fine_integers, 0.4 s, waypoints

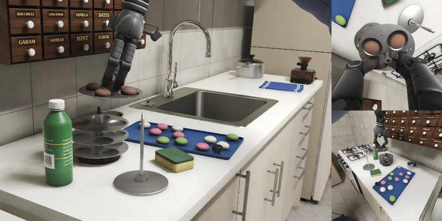R 712 -325 1133, 27 17 -95, -29 95 8, 9, tips 0 -16 175, 15 15 177, -15 15 177. Camera 501 608 1307, 7 -96 -25, -100 -9 4
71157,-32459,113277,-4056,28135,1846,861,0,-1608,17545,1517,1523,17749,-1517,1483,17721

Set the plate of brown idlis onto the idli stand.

61628,-21982,112716,-5618,28096,2124,0,0,-72,16838,1517,201,17225,-1517,192,17199
